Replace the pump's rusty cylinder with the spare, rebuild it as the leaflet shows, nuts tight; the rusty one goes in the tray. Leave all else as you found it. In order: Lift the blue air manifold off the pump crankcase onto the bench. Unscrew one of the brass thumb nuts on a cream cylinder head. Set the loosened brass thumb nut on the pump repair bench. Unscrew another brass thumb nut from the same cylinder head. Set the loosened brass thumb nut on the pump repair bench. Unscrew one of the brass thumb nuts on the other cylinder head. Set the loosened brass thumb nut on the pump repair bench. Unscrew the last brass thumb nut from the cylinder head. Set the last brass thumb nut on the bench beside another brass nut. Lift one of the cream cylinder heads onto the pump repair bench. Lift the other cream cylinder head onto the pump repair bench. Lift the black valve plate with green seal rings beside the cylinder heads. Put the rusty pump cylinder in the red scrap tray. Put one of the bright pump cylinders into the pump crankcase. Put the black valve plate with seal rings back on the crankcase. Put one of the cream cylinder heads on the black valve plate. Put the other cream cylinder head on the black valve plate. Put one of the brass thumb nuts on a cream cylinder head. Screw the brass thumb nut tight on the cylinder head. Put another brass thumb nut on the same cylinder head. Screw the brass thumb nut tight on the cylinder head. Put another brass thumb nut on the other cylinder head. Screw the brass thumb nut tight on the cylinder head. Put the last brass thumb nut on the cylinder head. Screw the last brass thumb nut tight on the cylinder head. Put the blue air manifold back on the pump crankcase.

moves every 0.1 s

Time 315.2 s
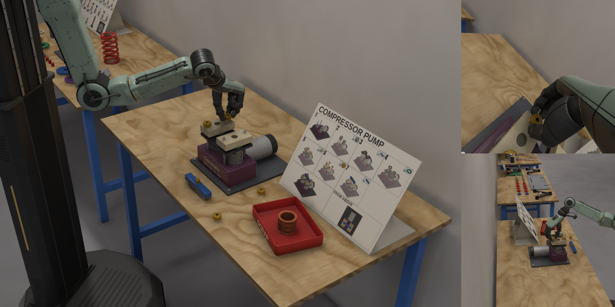C533 R493732668500600500572500569019t520538648i531576649m508577650r487551568e392695636

R501500499500532500500
R501500499500531500500
R501500498500530500500
R501500498499530500500
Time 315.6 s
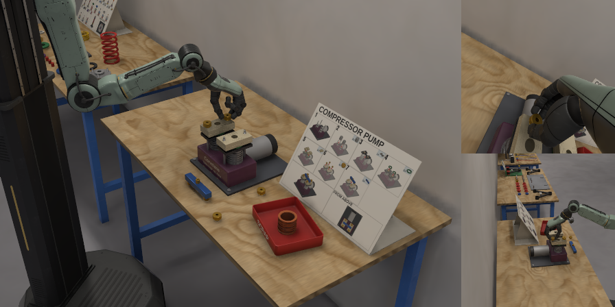C533 R493732668500600501596500528019t521538648i531576649m509577650r487552568e384696636

R501500498499530500500
R500500498499530500500
R500500497499530500500
R501500497499532500500
